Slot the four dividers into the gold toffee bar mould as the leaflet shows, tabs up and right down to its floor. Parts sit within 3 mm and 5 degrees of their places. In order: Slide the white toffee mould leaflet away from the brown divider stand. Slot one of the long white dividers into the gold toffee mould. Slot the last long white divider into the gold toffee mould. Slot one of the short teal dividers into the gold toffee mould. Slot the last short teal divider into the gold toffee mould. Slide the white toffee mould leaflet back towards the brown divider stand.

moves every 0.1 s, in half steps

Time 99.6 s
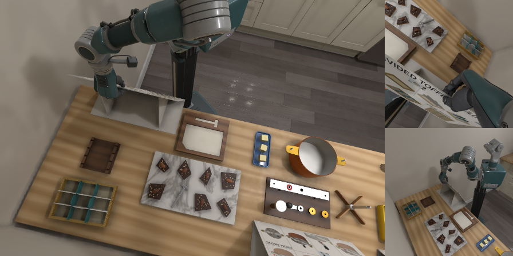C569 R444669349511587549481550416000t515537624i524551626m506552624r490540565l479539559e510574339

R492494460t503525489i496488494m499489494
R490496448t503523490r500500497l501500497
R488498442i497487495r500500497l501501498e493514482
R489496444l501501498e491514484
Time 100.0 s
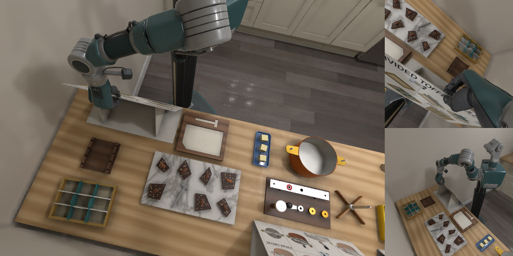C569 R442668338511586549481550416000t515539623i524551626m505552624r490540561l479540556e510577335

R491500455500500500500i497487494r500500497l500500498e491512484
R494502468
R497502484m500490495r500501497l500500498
hold
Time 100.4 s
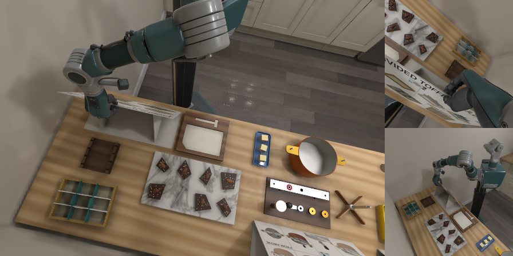C569 R441669331511586549481551416000t515539623i522551625m506551624r490540558l479540553e510579333

hold
Rr500501498l500501498
hold
hold
R500500503r499502499l500501499
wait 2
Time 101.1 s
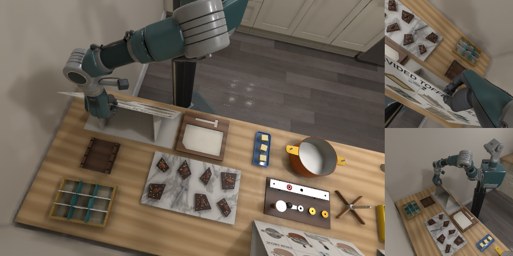C569 R441669331511586549481550416000t515539624i522551625m507551624r490543556l478542551e510579333

hold
R500500506t501512496i500494498m499495498
Rt499500500i500499500m500499500
Rt500499500i500501500m500501500
Rt500499500i499501500m500502500
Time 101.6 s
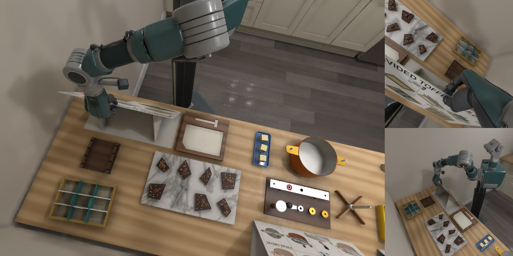C569 R441669331511586549481550416001t515537624i522553626m507553625r490543556l478542551e510579333

Rt500499499i500502499m500502499
Rt500498500i499503500m500503500
Rt500491500i500514500m500510500r500498504l500499503
Rt500490501i501513500m500512501r500499504
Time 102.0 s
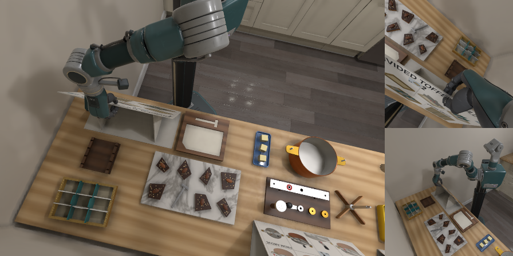C569 R441669332511586549481550416013t515532624i521561626m507560625r490542558l478541552e510579333

Rt500493501i502509500m499509501r500498507l501498506
Rt500498500l501499503
Rr500500504
Rr500500502l500500502
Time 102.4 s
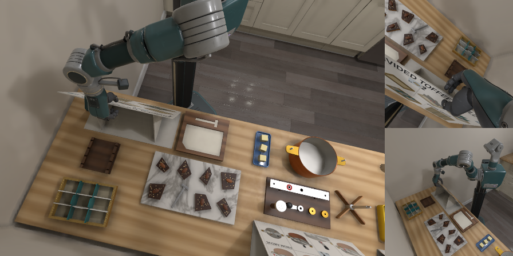C569 R441669332511586549481550416023t515528624i523566626m506566625r490541563l479540556e510579333

R500490497r500500502
R498474488r500500502
R495458478r500500502l500500502
R492446472
